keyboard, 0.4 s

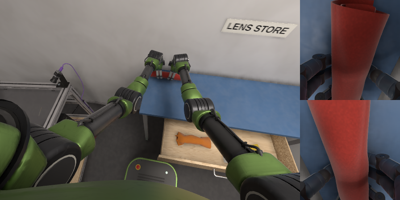R 154 739 656, -17 99 4, -21 0 -98, 34, tips 0 -24 144, 12 27 146, -12 28 147. L 80 740 668, 17 98 -3, 14 1 99, 33, tips 0 25 144, 12 -24 146, -12 -27 147. Base. Camera 1600, 0 86 51, 100 0 0

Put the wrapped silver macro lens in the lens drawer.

R> a1 r11 s3 x15 L> a1 r11 s4 x15
